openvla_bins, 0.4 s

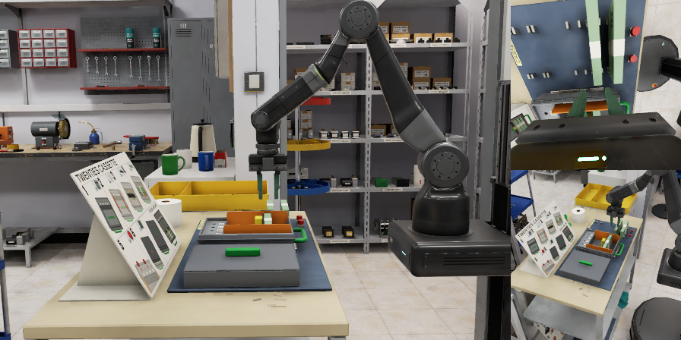R 38 73 1559, 2 99 12, 100 -2 -1, 34. Base. Camera 413, -1 -99 -14

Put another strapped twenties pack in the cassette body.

132 122 185 129 128 129 80 128 128 128
